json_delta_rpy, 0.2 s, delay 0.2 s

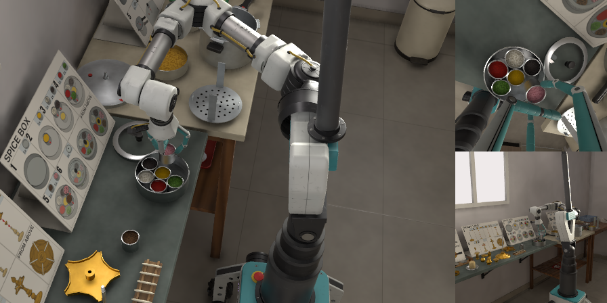R 415 -142 91, -3 -23 -97, -10 -97 24, 65, tips 0 53 155, 28 14 200, -28 14 200. Camera 246 1029 1479, 0 -66 -76, -99 -9 8

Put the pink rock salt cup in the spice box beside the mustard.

{"arm": {"position": {"x": 0.1, "y": -0.6, "z": -4.8}, "rotation": {"roll": 0.5, "pitch": 0.2, "yaw": 0.1}, "grip": 0.28}}
